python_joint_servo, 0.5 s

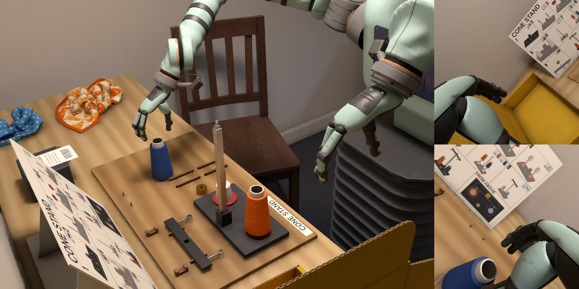R joints 107 72 -117 94 85 -36 63, 599 -303 152, 0 0 -100, 100 8 0, 56, tips 13 5 104, 21 74 105, 6 74 106. L joints 89 84 -51 113 113 -101 83, 500 269 360, 0 0 -100, -100 0 0, 81, tips 13 10 103, 18 -89 104, 3 -90 105. Torso joints 240. Base. Camera 892 671 747, -36 -76 -54, -88 46 -6
right.servo_j([1.865, 1.256, -2.042, 1.647, 1.477, -0.634, 1.107])
right.gripper.move(0.056)
right.move_thumb(0.013, 0.005, 0.104)
right.move_index(0.021, 0.074, 0.105)
right.move_middle(0.006, 0.074, 0.106)
left.servo_j([1.555, 1.470, -0.896, 1.976, 1.975, -1.760, 1.449])
left.gripper.move(0.081)
left.move_thumb(0.013, 0.010, 0.103)
left.move_index(0.018, -0.089, 0.104)
left.move_middle(0.003, -0.090, 0.105)
torso.move(0.240)
base.move(0.000, 0.000, 0.000)

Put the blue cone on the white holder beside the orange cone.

right.servo_j([1.757, 1.210, -2.026, 1.613, 1.320, -0.571, 1.203])
right.gripper.move(0.052)
right.move_thumb(0.013, 0.007, 0.105)
right.move_index(0.020, 0.072, 0.105)
right.move_middle(0.006, 0.071, 0.105)
left.servo_j([1.555, 1.471, -0.895, 1.977, 1.976, -1.760, 1.449])
